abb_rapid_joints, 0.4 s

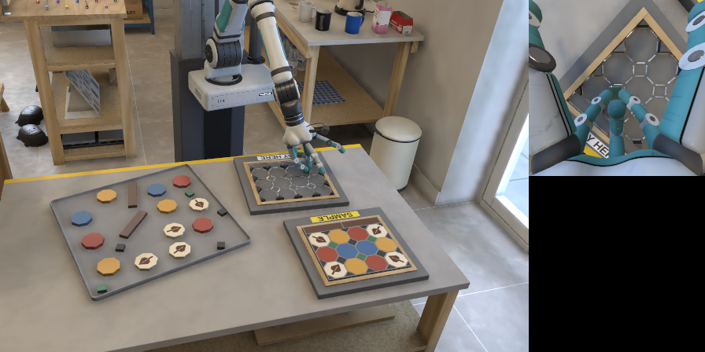R joints -2 20 116 29 26 89, 612 73 58, 34 22 -92, -30 -89 -33, 84, tips 0 -119 127, 111 -36 130, 6 9 147, 12 -17 93, -16 -3 150. Torso joints 511. Base. Camera 1755 -686 969, -72 38 -58, 43 90 6
MoveAbsJ [-1.9,20.4,116.0,28.9,25.9,89.0], vmax, fine, tool0;
g_MoveTo 83.9;
Set_thumb [0.0,-118.7,127.1];
Set_index [111.3,-35.8,129.5];
Set_middle [6.0,8.8,147.4];
Set_ring [11.9,-16.7,93.3];
Set_little [-15.6,-3.4,149.7];
Set_torso [510.9];
Set_base [0.0,0.0,0.0];

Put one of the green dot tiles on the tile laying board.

MoveAbsJ [1.7,21.5,115.2,40.3,30.0,82.8], vmax, fine, tool0;
g_MoveTo 81.1;
Set_thumb [0.0,-118.4,127.3];
Set_index [111.6,-35.9,129.2];
Set_middle [1.4,5.5,144.5];
Set_ring [11.8,-16.7,93.3];
Set_little [-10.8,-0.9,147.3];
